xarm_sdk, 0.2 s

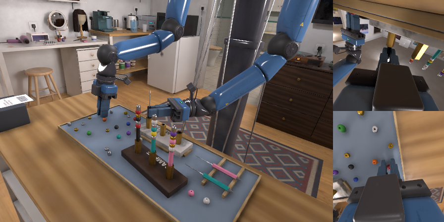R 496 -269 25, 17 -1 -98, -6 -100 0, 14. L 441 -60 92, 87 -50 1, 50 87 0, 10. Base. Camera 892 354 404, -71 -55 -45, -64 77 7
right.set_servo_cartesian([496.5, -269.3, 24.5, 179.9, -10.0, -3.7])
right.set_gripper_position(123)
left.set_servo_cartesian([441.4, -60.1, 92.1, -11.7, 89.6, -41.6])
left.set_gripper_position(95)
base.move(0.0, 0.0, 0.0)

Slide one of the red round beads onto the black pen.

right.set_servo_cartesian([496.8, -269.3, 24.4, 179.9, -10.0, -3.7])
right.set_gripper_position(108)
left.set_servo_cartesian([441.4, -59.7, 90.7, 47.8, 89.8, 17.8])
left.set_gripper_position(203)
base.move(0.0, 0.1, 0.0)
